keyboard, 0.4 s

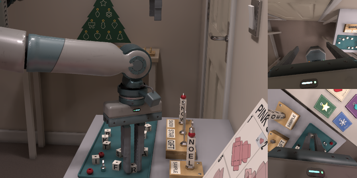R -2 448 824, 0 100 0, -93 0 -38, 17. L 80 154 1449, 0 100 0, 9 0 -100, 128. Camera 468, 0 29 96, 100 0 0

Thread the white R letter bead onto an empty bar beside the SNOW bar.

R> d35 r40 w44 q16 x17
